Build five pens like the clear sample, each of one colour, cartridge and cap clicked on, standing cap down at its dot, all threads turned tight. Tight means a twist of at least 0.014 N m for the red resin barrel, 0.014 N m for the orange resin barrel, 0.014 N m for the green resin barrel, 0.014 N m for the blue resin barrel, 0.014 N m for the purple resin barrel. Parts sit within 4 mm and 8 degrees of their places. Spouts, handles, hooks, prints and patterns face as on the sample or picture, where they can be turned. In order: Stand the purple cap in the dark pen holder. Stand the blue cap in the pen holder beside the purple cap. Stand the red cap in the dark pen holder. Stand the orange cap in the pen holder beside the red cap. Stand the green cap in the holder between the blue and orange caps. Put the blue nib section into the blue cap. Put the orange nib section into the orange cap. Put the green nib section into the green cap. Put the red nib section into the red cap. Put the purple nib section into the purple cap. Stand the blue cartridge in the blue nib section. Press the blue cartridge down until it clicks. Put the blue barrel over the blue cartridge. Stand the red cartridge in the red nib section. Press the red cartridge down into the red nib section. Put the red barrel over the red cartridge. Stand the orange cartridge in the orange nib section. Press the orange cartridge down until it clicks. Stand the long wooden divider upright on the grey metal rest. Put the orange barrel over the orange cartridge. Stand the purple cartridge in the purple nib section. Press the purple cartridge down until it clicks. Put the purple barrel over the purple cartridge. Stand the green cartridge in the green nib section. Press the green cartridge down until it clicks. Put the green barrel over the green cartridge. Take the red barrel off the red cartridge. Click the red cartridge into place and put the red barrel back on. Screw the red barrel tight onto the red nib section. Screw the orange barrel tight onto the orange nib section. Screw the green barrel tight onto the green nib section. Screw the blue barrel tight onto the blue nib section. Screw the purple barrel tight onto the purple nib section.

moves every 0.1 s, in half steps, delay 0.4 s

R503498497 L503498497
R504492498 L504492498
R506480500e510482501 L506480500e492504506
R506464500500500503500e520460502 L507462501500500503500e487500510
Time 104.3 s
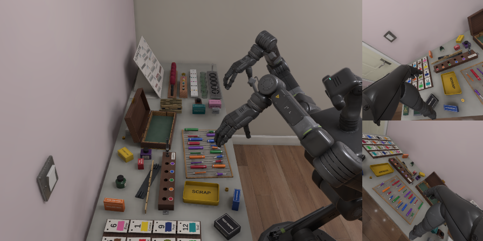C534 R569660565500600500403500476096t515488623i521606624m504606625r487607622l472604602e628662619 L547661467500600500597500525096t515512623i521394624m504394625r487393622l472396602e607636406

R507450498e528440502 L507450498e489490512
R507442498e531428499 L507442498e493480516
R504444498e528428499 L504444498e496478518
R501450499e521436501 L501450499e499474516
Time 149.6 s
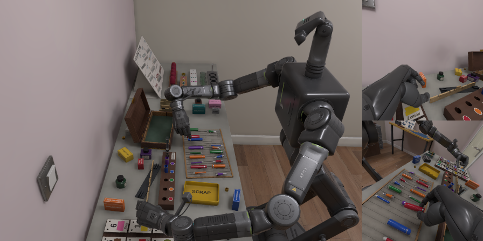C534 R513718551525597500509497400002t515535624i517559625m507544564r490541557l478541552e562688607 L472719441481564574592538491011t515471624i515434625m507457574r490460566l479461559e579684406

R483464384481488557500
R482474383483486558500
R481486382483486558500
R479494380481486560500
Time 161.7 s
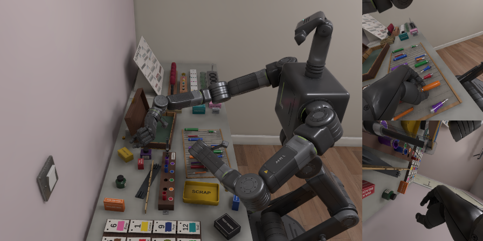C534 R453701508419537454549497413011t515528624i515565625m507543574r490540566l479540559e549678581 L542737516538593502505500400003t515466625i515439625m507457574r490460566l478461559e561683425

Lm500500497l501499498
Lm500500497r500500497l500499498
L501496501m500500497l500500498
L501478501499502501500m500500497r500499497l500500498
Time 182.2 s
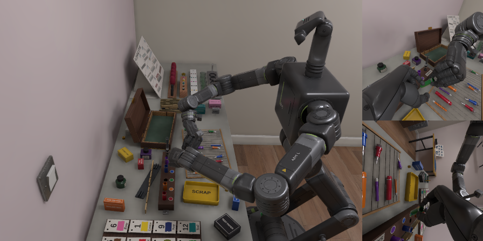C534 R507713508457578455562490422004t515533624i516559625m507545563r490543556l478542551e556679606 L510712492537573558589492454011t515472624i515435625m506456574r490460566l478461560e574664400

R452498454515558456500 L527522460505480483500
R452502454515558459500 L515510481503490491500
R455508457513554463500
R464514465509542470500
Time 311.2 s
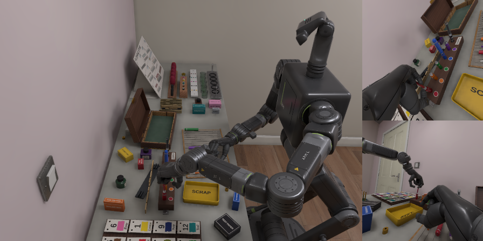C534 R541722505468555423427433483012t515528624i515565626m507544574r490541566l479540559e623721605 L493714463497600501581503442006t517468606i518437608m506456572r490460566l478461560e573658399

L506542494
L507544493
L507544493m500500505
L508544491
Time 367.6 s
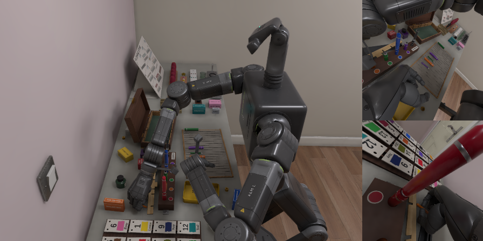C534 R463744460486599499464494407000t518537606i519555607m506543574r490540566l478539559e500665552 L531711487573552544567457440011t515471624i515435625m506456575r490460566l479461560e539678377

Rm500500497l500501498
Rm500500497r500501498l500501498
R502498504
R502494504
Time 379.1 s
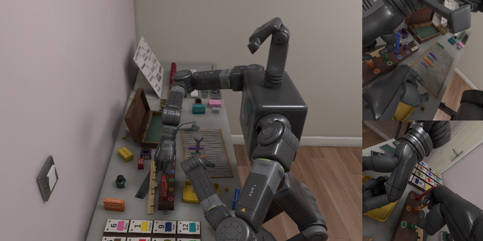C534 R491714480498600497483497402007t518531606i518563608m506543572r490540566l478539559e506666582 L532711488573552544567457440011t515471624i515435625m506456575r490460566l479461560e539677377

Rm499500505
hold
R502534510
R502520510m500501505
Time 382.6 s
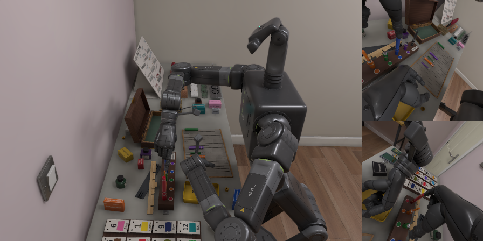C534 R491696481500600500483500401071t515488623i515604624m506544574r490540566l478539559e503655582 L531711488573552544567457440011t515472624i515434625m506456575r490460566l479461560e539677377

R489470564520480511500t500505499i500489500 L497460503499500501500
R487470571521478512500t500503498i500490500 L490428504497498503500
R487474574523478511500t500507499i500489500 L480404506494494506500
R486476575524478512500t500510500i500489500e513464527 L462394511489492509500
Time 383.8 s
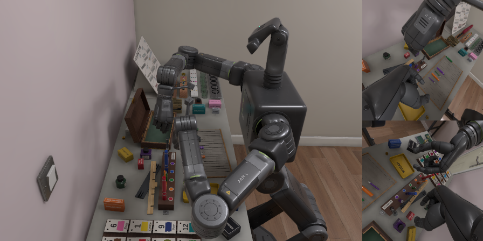C534 R483682518473591532516537409018t515522625i515566626m506544574r490540566l478539559e510638597 L509680492556572542582459461017t515475624i515431625m506456575r490460566l479461560e517661388

R489488575524476512500t500502500i500499500m500499500 L413572522475480523500e470504552
R487492574524478512500t500506499i500496499m500500499r500500499l500500499 L425590517479482519500
R489494570523480511500t500512497i501490497m500500497r500500497l501500497 L437600514482484516500
R491500558519484510500t501514496i502488496 L451608511485488513500
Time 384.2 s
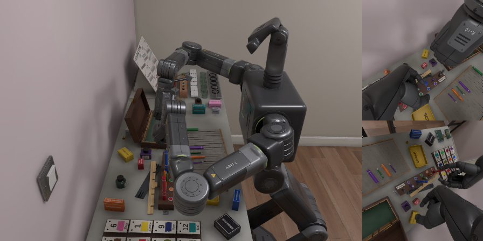C534 R479679533460582541526553419009t515528624i516559625m506544574r490540565l478539559e515636603 L487685497536587533593468482017t515475624i515431625m506456575r490460566l479461560e507655400

R492502545516486507500t499498500i499505501m500500501r500500501l500500502 L462614508487492510500
R496508530511490505500t499494502i498511503l500500502 L476616505492494509500
R499510518506494503500 L486610500494496506500e507548515
R500506508504498501500l500500501e506498506 L496590499e509538508
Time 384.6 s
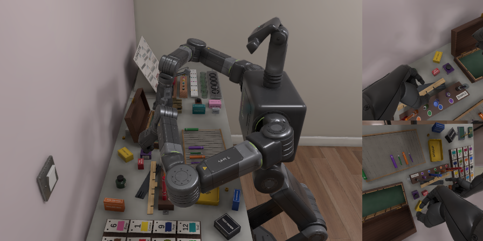C534 R476678547448572546532566432000t516538622i517552622m506543572r490540564l479539557e520635609 L473704499524594524597477496017t515475624i515431625m506456575r490460566l479461560e503661409

L499562499e507528507
L503532500e506518503
L501512499e503506503
R503498497
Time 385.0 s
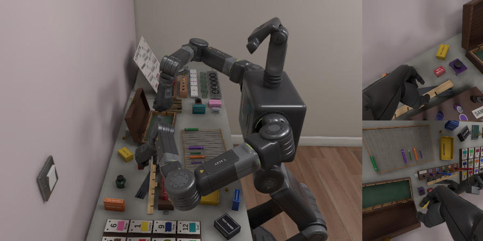C534 R475680552444568547534570438006t515532624i515562625m507544574r490540566l479539559e522636611 L468725500519596520598480500017t515475624i515431625m506456575r490460566l479461560e504670413

hold
hold
hold
hold
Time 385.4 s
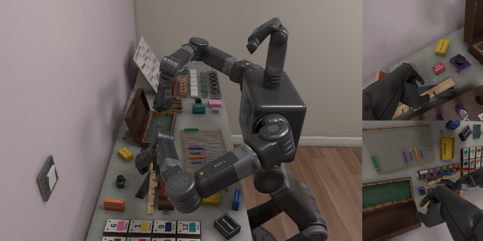C534 R475680552445568548534571438007t515531624i515562625m507544574r490540566l478539560e522635611 L468729500519596520598480500017t515475624i515431625m506456575r490460566l479461560e505672414

R503496494 L501498496
hold
hold
R501498499
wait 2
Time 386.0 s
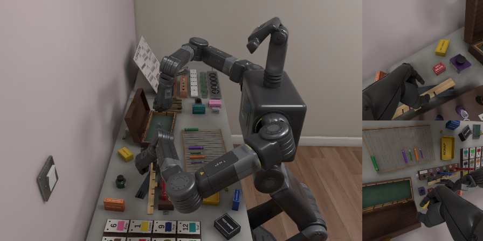C534 R475680551445568548534571438007t515531624i515562625m507544574r490540566l478539560e522635611 L468729500519596520598480500017t515475624i515431625m506456575r490460566l479461560e505672413

L511508500
L520518500
L521526498499498501500
L516526498
L510522501
L506514500
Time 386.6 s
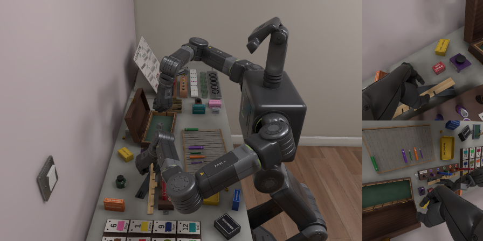C534 R475680551445568548534571438007t515531624i515562625m507544574r490540566l478539560e522635611 L470731500519596520598480500017t515475624i515431625m506456575r490460566l479461560e506673413

L501508499
L501502499501500501500
L501498499
hold
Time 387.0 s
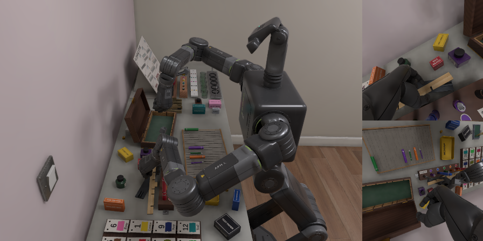C534 R475680551445568548534571438007t515531624i515562625m507544574r490540566l478539560e522635611 L472736500519596520598481501017t515475624i515431625m506456575r490460566l479461560e507676414

hold
L501498499
L501500499
L501502499
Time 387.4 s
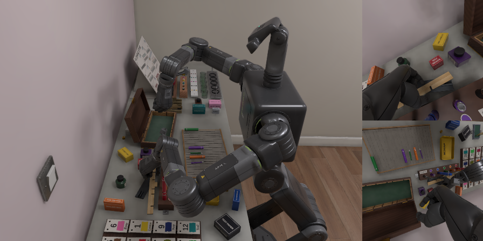C534 R475680551445568548534571438007t515531624i515562625m507544574r490540566l478539560e522635611 L472736500518596521598481501017t515475624i515431625m506456575r490460566l479461560e507677413

L501504499
L503504500
L501498499
hold
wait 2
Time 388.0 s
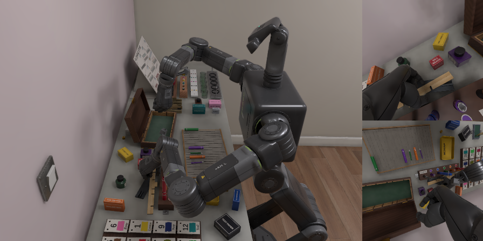C534 R475680551445568548534571438007t515531624i515562625m507544574r490540566l478539560e522635611 L472737500518596521598482501016t515475624i515432625m506456575r490460566l479461560e507677413

L503498500
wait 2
L503500500500500506500
L504500498499500513500
L504500498500500517500
L504500498500500517500
hold
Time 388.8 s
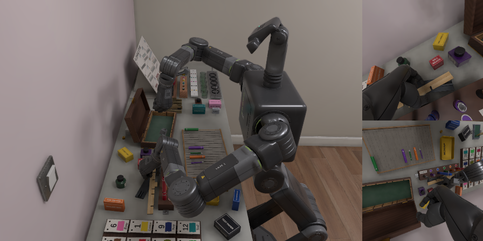C534 R475680551445568548534571438007t515531624i515562625m507544574r490540566l478539560e522635611 L472737500517596521598482501017t515475624i515431625m506456575r490460566l479461560e507677413

hold
L501498499500500497500
hold
hold
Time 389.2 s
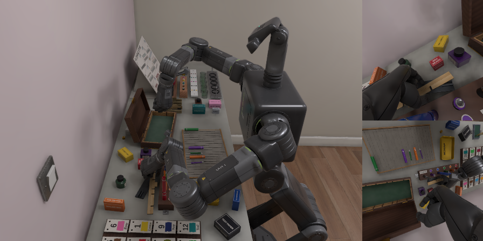C534 R475680551445568548534571438007t515531624i515562625m507544574r490540566l478539560e522635611 L472737500507598520600492501016t515475624i515431625m506456575r490460566l479461560e508679413

hold
hold
hold
L501498499500500497500t500495500i500502500
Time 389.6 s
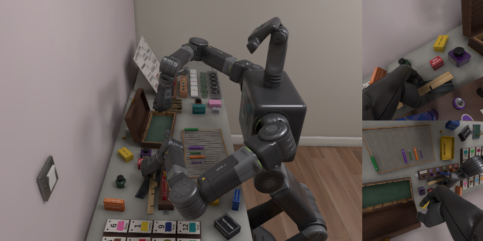C534 R475680551445568548534571438007t515531624i515562625m507544574r490540566l478539560e522635611 L472737500509598520600491501016t515475624i515431625m506456575r490460566l479461560e508679413

Lt500494500i500504500
Lt500494500
Lt500495500i500504500
Lt500501500i500505500
Lt500496499i500504499m500500499r500500499l500500499
Lt501491497i501508497m500500497r500500497l500499498
Lt501485495i502511496l501500497
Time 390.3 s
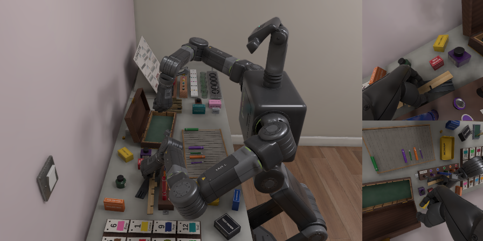C534 R475680551445568548534571438007t515531624i515562625m507544574r490540566l478539560e522635611 L472737500510597520599490501010t515470625i515434625m506456575r490460566l479461560e508678413

Lt501486496m500500497r500500497l501499497
Lm500500497r500500497
Lt500492498i501508498m500500497r500500497l501500498
Lt500493498i501509498m500500497r500500497l500500498
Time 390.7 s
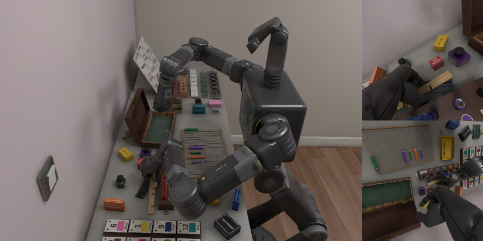C534 R475680551445568548534571438007t515531624i515562625m507544574r490540566l478539560e522635611 L472737500510597520599490501008t515469624i515436625m507456573r490460565l479461558e508678413

Lm500500497r500500497l500500498
L501498499t500492497i501510497m500500497l500500498
Lt501491498m500500497r500499497l500499498
hold
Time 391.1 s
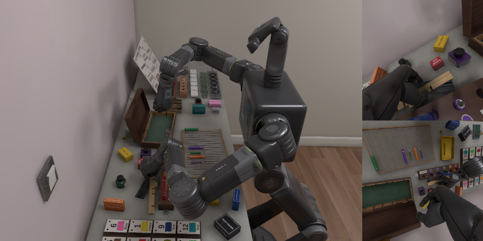C534 R475680551445568548534571438007t515531624i515562625m507544574r490540566l478539560e522635611 L472736500510597520599490501002t516464623i516438624m507456569r490460561l479460555e508678413

Lt500490497m500500497l500499498
hold
L501498499i501510497m500499498r500499499l500499499
hold
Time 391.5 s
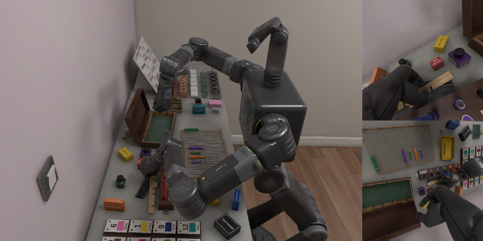C534 R475680551445568548534571438007t515531624i515562625m507544574r490540566l478539560e522635611 L472736500510597520599490501002t516465623i516439624m507456566r490460558l479460553e508678413

hold
Lr499499499
Lt500493498i501506499r500499499
L503502500t500498500i500501500r501500500
L506504500t500501500i500499500r500501501
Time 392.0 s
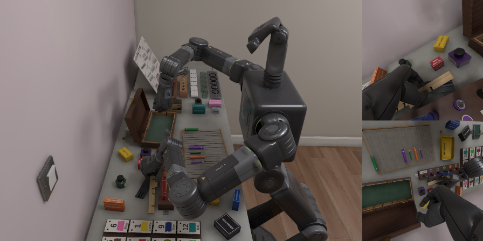C534 R475680551445568548534571438007t515531624i515562625m507544574r490540566l478539560e522635611 L472736500510597520599490501002t516464624i516439624m507455563r490459557l478458551e508678413

Lt500502500i500499500
Lt500503500i500499499
Lt500505500i500499499
Lt500506501i500498500
Lt500506501i500498500
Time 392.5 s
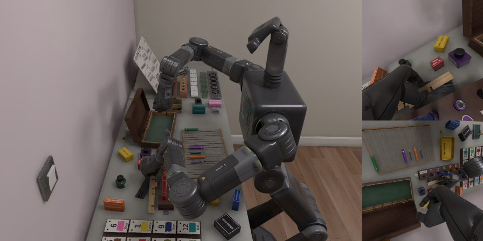C534 R475680551445568548534571438007t515531624i515562625m507544574r490540566l478539560e522635611 L472736500510597520599490501003t516464623i515437625m507455563r491459557l478458551e508678413

L503502500t500506501
Li500501500
hold
Lt500499500
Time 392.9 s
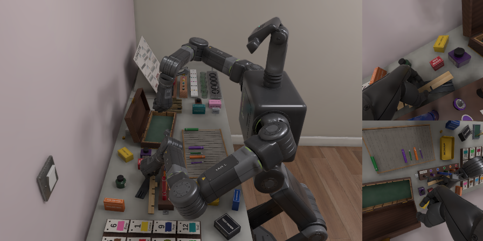C534 R475680551445568548534571438007t515531624i515562625m507544574r490540566l478539560e522635611 L472736500510597520599490501007t516467623i515435625m507455563r490459557l478458551e508678413

Lt500498500
Lt500497500
L503500497504498507500
L503502497510498515500
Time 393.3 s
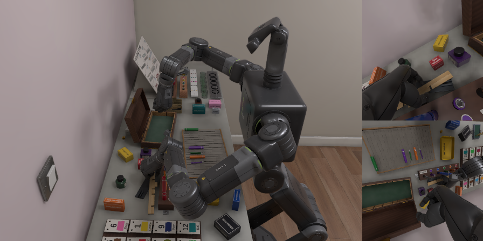C534 R475680551445568548534571438007t515531624i515562625m507544574r490540566l478539560e522635611 L472737500510597520599490501012t516472624i515435625m507455563r490459557l478458551e508679413

L506504497510498515500t500498499
hold
Lt499497499
hold
Li501502499
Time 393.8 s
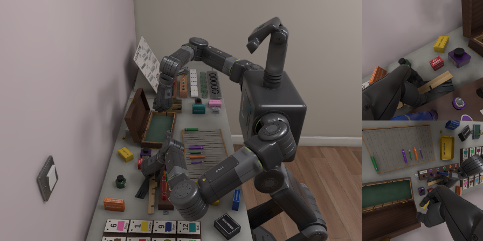C534 R475680552445568548534571438007t515531624i515562625m507544574r490540566l478539560e522635611 L472737500504597524600496501011t516471624i515435625m507455563r490459557l478458551e510681411

Lt499500500i500501500m499502511r500501509l501503508
Lt500496499i501505499m499502510r500501507l501502507
L501498499t501491498i501509498m500501505r500499503l501501503
Lm500500497r500500497l500500498
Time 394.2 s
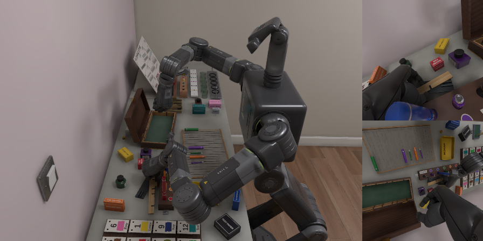C534 R475680551445568548534571438007t515531624i515562625m507544574r490540566l478539560e522635611 L472738500502597525600497502010t515470624i515434625m507455563r490459557l478458551e511681410

Li501509498m500500497r500500497l501500498
Lm500500497r500500497l500499498
Lt501491498i501509498m500500497r500500497l501499498
Li501510498
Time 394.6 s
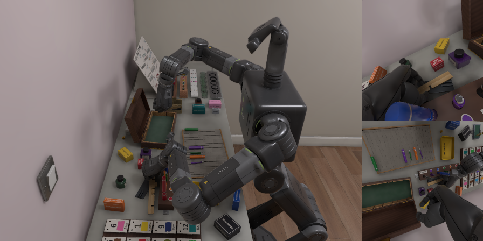C534 R475680551445568548534571438007t515531624i515562625m507544574r490540566l478539560e522635611 L472738500502597525600497502008t516469623i516435625m506457570r490459562l479460556e511681410

Lm500500497r500499497l500499498
hold
L501496499
L501492499m500499499r500499499l500499499
L496486499500500494500
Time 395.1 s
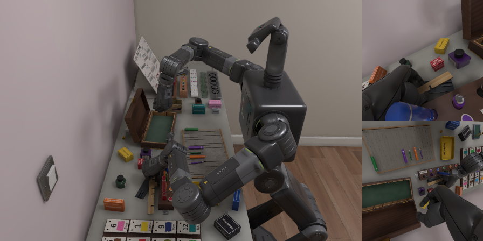C534 R475680551445568548534571438007t515531624i515562625m507544574r490540566l478539560e522635611 L472737500502597525600497502007t516469624i515435625m506457566r490460559l479460553e511681410

L493478499500500489500
L490474499501500482500t501490497m500499499r499499499l500500499
L489474500500500477500
L490476502500500480500
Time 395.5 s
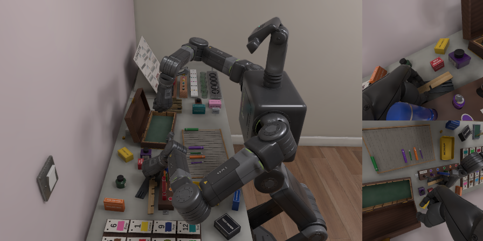C534 R475680551445568548534571438007t515531624i515562625m507544574r490540566l478539560e522635611 L472737500502597525600497502008t516469624i515436625m506456564r490458557l478458552e510680410

L494480500498500487500
L499488499500500494500
hold
L501498499
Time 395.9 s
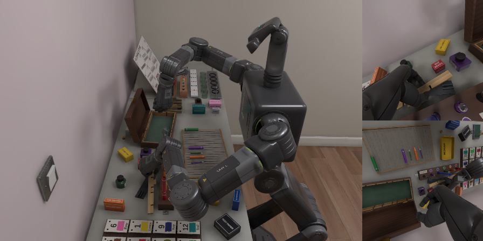C534 R475680551445568548534571438007t515531624i515562625m507544574r490540566l478539560e522635611 L470732500515596525599484502008t516469624i515436625m506455563r490457556l478458551e508676412

hold
hold
R503502489500510506500 L499496499501502496500
R502506477499522513500 L497494497501502490500e494488500
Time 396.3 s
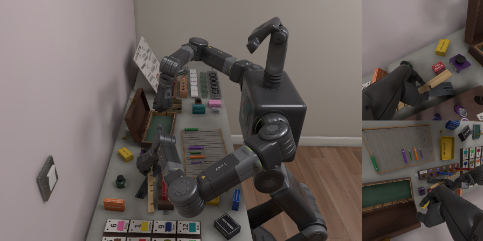C534 R475680551445568548534571438007t515531624i515562625m507544574r490540566l478539560e522635611 L470731500519595525598480502008t516469624i515436625m506455563r490457556l478458551e507675412

R503512462495536520500 L494490497503502486500
R502516452491546527500 L493488496501502482500
R503520445485550533500 L490484493502504477500
R503520442481552537500 L487484493505506472500
R504520443475550537500 L487484493505506469500
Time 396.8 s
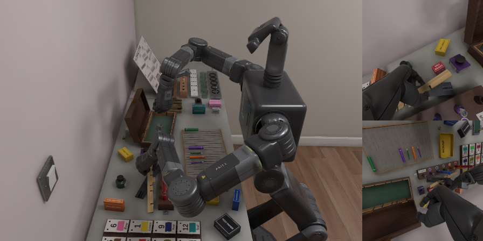C534 R475681549446566553524572435007t515531624i515562625m507544574r490540566l478539560e519635608 L469730500523594525597476501008t516469624i515436625m506455563r490457556l478458551e506674412

R503520445470548537500 L486482495506508467500
R502522446464544538500 L487480493506510467500
R502522446460542536500 L486482492508512466500
R502520449455538535500 L486484492508512466500
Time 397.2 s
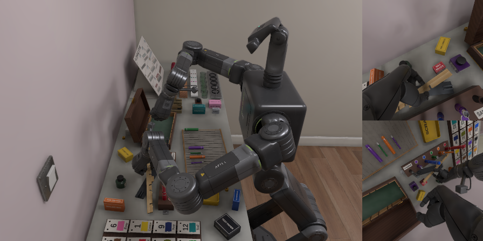C534 R476685539452560564484565426007t515531624i515562625m507544574r490540566l478539560e512638600 L467728499539588527592460497008t516469624i515436625m506455563r490457556l478458551e505672413

R500520450451534534500 L486484492508512466500
R500522453447530532500e497554489 L487484493508512469500
R499522455445526531500e501556490 L490486493508514474500
R498524456443524528500e507566496 L491488495507512479500
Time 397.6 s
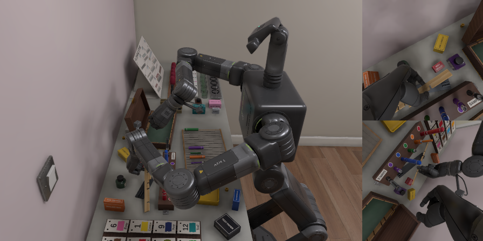C534 R476689528456565562448538423007t515532624i515562625m507544574r490540566l478539560e508646594 L465724498560575527580441489008t516469624i515436625m506455563r490457556l478458551e503671418

R498526456441520527500e513572498 L494490494507510481500
R496528460438518524500e521576504 L496492496505506486500
R492530462438514524500e527574507 L497494497504506490500
R487534468440512520500e533572512
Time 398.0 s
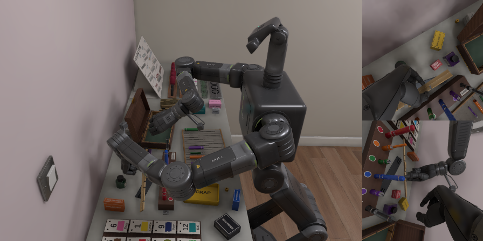C534 R475694518452574546429498429007t515532624i515562625m507544574r490540566l478539560e508657591 L463721496576560525565427479008t516469624i515436625m506455563r490457556l478458551e501670426

R484538473445508517500e534566513
R481536482461504512500
R481530490476502508500
R487516496489500503500
